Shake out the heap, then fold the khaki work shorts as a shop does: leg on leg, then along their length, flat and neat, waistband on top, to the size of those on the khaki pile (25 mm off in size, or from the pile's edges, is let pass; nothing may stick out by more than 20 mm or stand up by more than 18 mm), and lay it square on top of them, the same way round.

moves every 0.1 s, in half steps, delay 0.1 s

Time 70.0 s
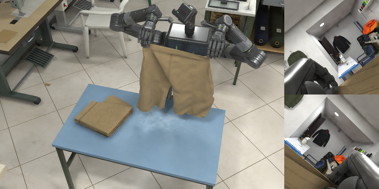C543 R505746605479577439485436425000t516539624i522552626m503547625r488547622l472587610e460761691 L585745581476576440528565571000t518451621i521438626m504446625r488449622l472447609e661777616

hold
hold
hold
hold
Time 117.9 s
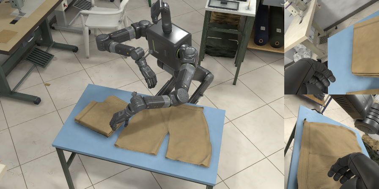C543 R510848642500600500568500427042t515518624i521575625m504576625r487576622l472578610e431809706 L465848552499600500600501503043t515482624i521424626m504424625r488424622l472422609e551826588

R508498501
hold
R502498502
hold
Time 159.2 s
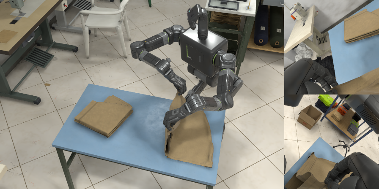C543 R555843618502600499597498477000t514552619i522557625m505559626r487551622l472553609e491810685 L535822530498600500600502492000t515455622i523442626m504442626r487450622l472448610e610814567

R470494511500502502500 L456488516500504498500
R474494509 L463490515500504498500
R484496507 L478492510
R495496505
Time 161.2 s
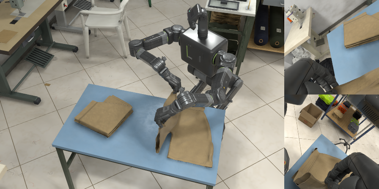C543 R548842620500600500597500476000t514552619i522557625m505559626r487551622l472553609e488810689 L525820533500600500599500489000t515455622i523442626m504442626r487450622l472448610e601809570

hold
hold
hold
hold
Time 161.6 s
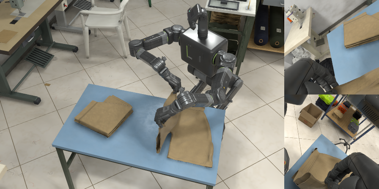C543 R548842620500600500597500476000t514552619i522557625m505559626r487551622l472553609e488810689 L525820533500600500599500489000t515455622i523442626m504442626r487450622l472448610e601809570

hold
hold
R510500500 L512498500500500502500
R521500498500500502500 L525500495499500504500
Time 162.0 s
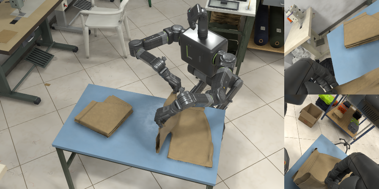C543 R548842620500600500597500476000t514552619i522557625m505559626r487551622l472553609e488810689 L525820533500600500599500489000t515455622i523442626m504442626r487450622l472448610e601809570

R529502497501500504500 L534502490501500504500
R531502496501498506500 L537504489501500504500
R531506496 L536506491501500506500
R533508496499498504500 L541508489501500506500
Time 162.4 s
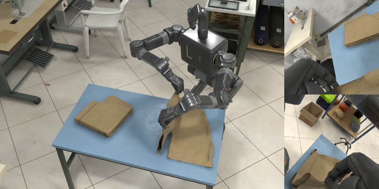C543 R553843619498600500597502476000t514552619i522557625m505559626r487551622l472553609e490809686 L531821531497600501599503489000t515455622i523442626m504442626r487450622l472448610e606812568

R535508496501500504500 L543508488501500506500
R538508495501498506500 L547508487501500506500
R538508495501498506500 L549512487501500506500e549520491
R538512493501498506500e522490472 L550514485500500508500
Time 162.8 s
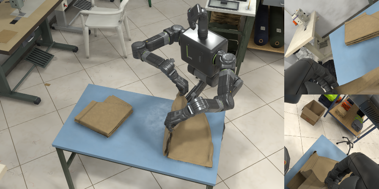C543 R559845618495600501597506477000t514552619i522557625m505559626r487551622l472553609e494808681 L539823528492600501599508489000t515455622i523442626m504442626r487450622l472448610e614817567

R538512493501500506500 L552518485500500508500
R538512493501498506500 L551518487500500508500
R538516495501498506500 L553522488500500508500
R538518493501498506500 L556524486500500510500
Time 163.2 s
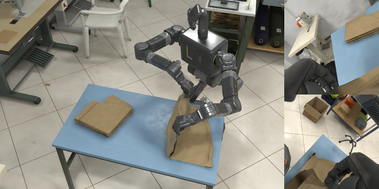C543 R567848616490599502597510478000t514552619i522557625m505559626r487551622l472553609e498806675 L549827525487599501599513489000t515455622i523442626m504442626r487450622l472448610e625822565

R536520493500498508500e530486471 L558528486500498510500
R538524493500496508500e534484470 L558534486502498511500
R536524493500496508500e534490472 L556538486502498511500
R534526492501498506500m500484492 L556540486500498510500
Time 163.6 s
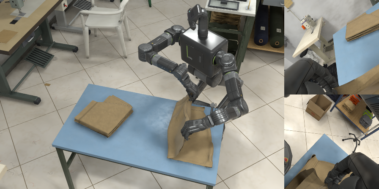C543 R574852613484599503597516480000t514552619i522557625m505559626r487551622l472553609e504804670 L560833521480598502597520490000t515455622i523442626m504442626r487450622l472448610e636828566

R532530494500498508500 L553544488500498510500
R530530493500496508500 L551546487502498511500
R527530495500496508500i498476488 L547546489502498509500
R525528497501498506500 L542546492500498508500
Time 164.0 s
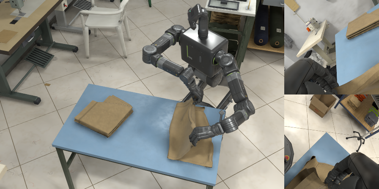C543 R580858612479598503596521483000t514552619i522557625m503559626r487551622l472553609e510805664 L570843518472596502596528492000t515454622i523442626m504442626r487450622l472448610e647834569

R523528498501498506500 L538548493500498508500
R521530498501496506500 L534548494500498508500
R517530497 L532548494500498508500
R517530497499498504500e523524486 L529550495500498510500
